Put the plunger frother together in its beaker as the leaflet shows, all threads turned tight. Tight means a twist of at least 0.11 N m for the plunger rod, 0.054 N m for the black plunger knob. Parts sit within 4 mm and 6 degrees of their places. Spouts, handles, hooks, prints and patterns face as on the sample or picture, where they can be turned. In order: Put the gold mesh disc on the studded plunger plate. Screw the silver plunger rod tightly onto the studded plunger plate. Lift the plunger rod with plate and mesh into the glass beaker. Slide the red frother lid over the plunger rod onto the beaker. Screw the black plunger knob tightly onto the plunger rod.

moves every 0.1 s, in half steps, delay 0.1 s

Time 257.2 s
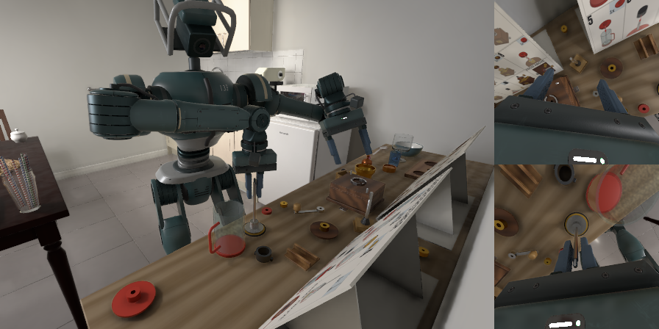C521 R504580401500600500405500470016e439516364 L574556412530588463405530492080e584541495

R500500500498392499500
R500500500499392497500
R500500500501392498500
R500500500500392500500
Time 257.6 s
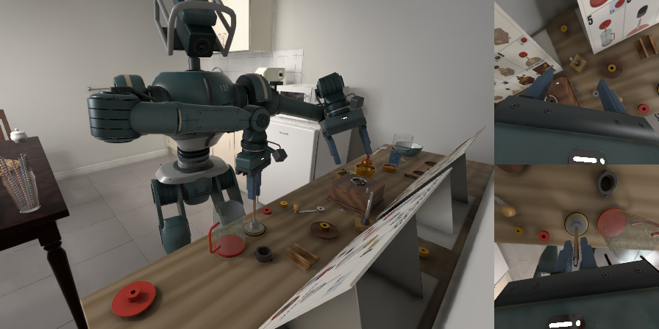C521 R504580401500600500448500415016e438517364 L574556412530588463405530492080e584541495

R500500500498392499500
R500500500498392499500
R498500499500392500500e502498501
R500500500500392500500
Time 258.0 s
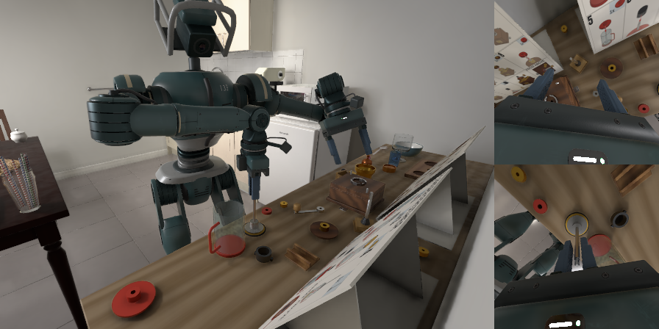C521 R504580401500600500536500407016e438518364 L574556412530588463405530492080e584541495

R500498500498392499500
R500500500500392500500
R500500500500392500500
R500500500500392500500
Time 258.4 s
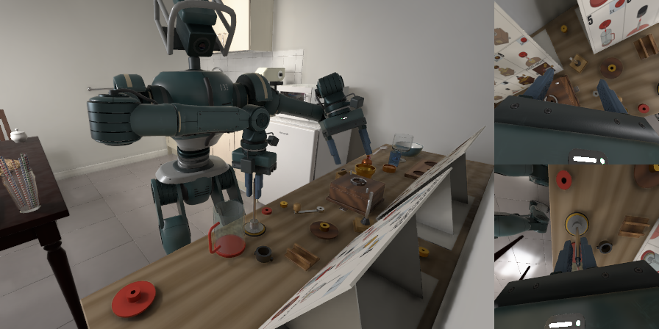C521 R504580401500600500592500461016e438518364 L574556412530588463405530492080e584541495

R500498500500392500500
R500500500501392498500
R500500500499392497500
R498500499498394499500
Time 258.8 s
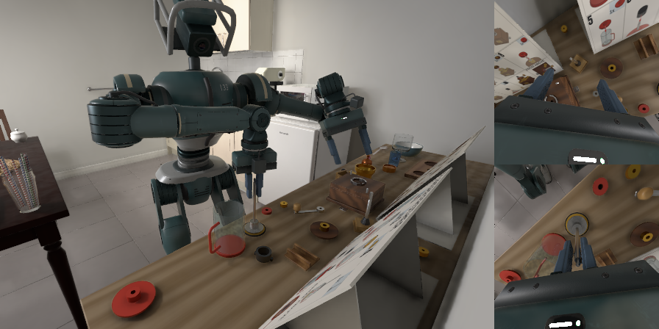C521 R504580401500600501591500540016e438519364 L574556412530588463405530492080e584541495

R500500500500428500500
R500500500500472500500
hold
R500500500500500500484
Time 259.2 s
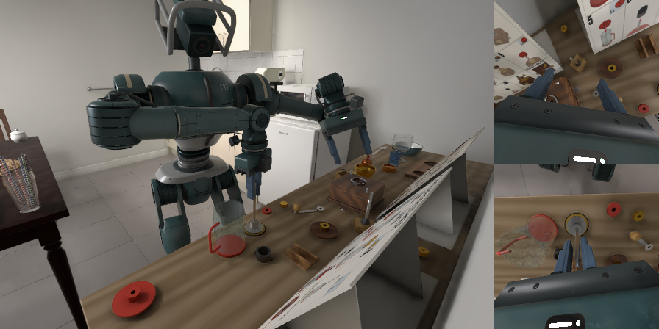C521 R504580401500600501559500581016e438520364 L574556412530588463405530492080e584541495

hold
hold
hold
hold
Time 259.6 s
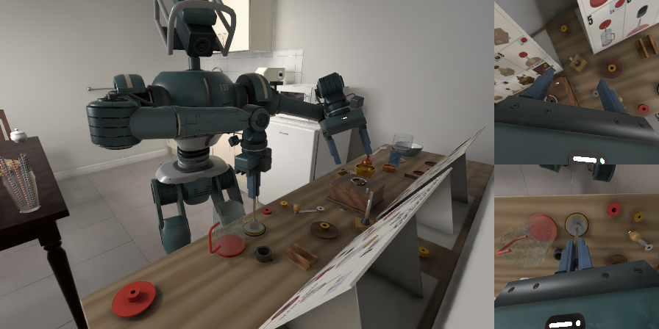C521 R504580401500600500559500581007e438520364 L574556412530588463405530492080e584541495

R500502500
R500504500500504500500
R500506500500536500500
R500506500500578500500
R499506497502604501500e498496499
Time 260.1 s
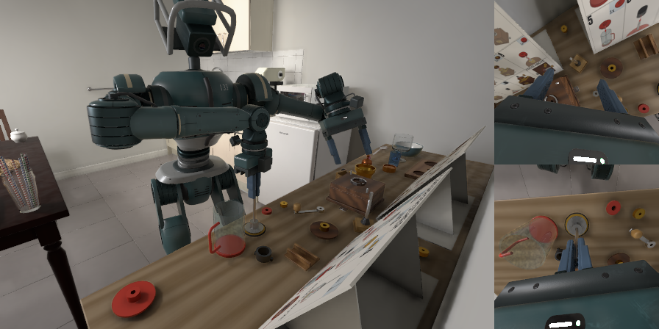C521 R504580402500600500567500574007e438520364 L574556412530588462405530492080e584541495

R499506497502608501500
R498506499502610501500
R498506499499610502500
R498506499501610503500
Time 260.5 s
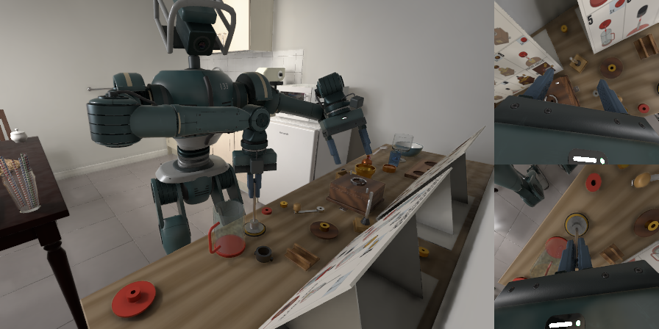C521 R504580401500600500600500505007e438519364 L574556412530588463405530492080e584540495

R498506499502610501500
R497506501502610501500e499494502
R497506501502608501500 Le500506496
R497506501501608503500
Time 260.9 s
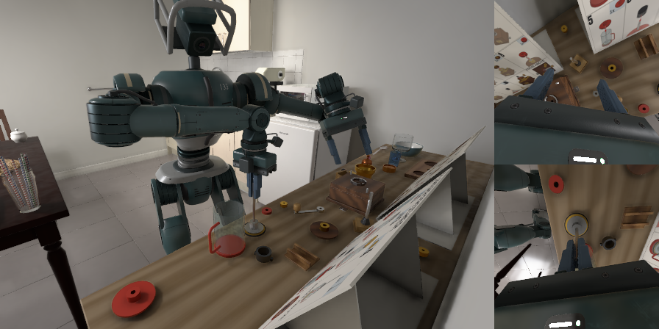C521 R504580401501600500572500431007e438518364 L574556412530588462405530492080e584541495

R497506501502610501500
R497506501502610501500
R497506501502608501500
R497506501502608501500
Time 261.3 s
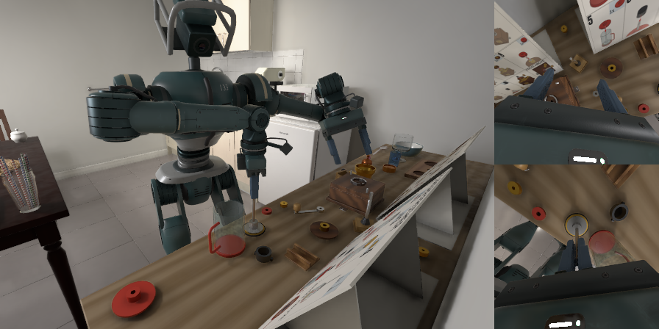C521 R504580401501600500509500400007e438517364 L574556412530588462405530492080e584541495

R497506501502608501500
R497506501503608502500
R499506502503610502500
R499506502502608501500
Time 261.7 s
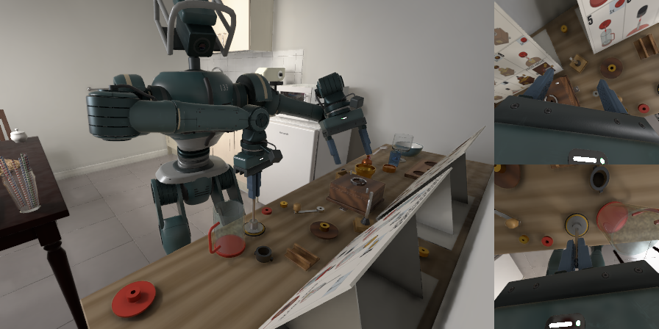C521 R504580401501600500427500432007e438516364 L574556412530588463405530492080e584541495

R499506502502608501500
R499506502502608501500
R499506502502610501500
R499504502503608499500
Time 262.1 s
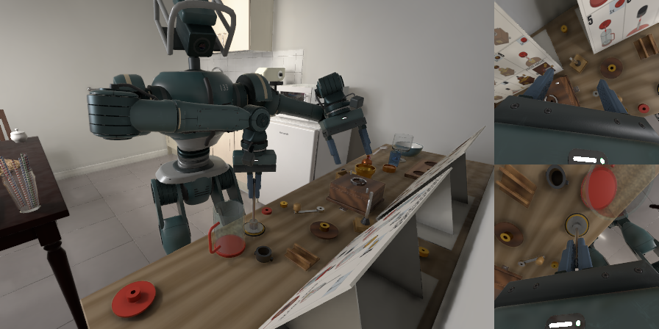C521 R504580401500600499400500507007e439516364 L574556412530588463405530492080e584541495

R499504502503606499500
R501502503503572499500
R501502503500528500500
hold
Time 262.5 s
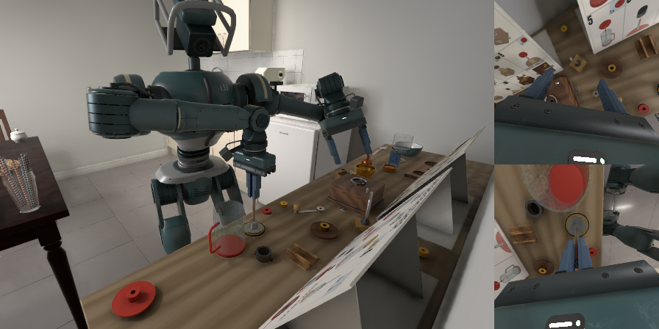C521 R503580401500600500428500570007e438515364 L574556412530588463405530492080e584541495

hold
R500502500503500499510
R500502500503500499509
hold
